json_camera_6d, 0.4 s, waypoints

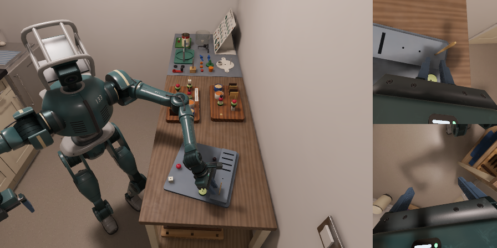R -584 324 779, 0 72 70, 72 -48 50, 110. L 125 294 1052, 47 73 50, -30 66 -68, 24. Base. Camera 1011, 0 -72 -70
{"right": {"position": [-0.584, 0.324, 0.779], "rotation": [-0.698, -0.502, 0.511, 0.716, -0.484, 0.503], "gripper": 0.110}, "left": {"position": [0.125, 0.294, 1.052], "rotation": [0.827, -0.176, -0.534, -0.300, 0.665, -0.684], "gripper": 0.024}, "base": [0.000, 0.000, 0.000]}

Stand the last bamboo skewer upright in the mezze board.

{"right": {"position": [-0.584, 0.324, 0.779], "rotation": [-0.698, -0.502, 0.511, 0.716, -0.484, 0.503], "gripper": 0.110}, "left": {"position": [0.149, 0.309, 1.054], "rotation": [0.827, -0.176, -0.534, -0.300, 0.665, -0.684], "gripper": 0.013}, "base": [0.000, 0.000, 0.000]}
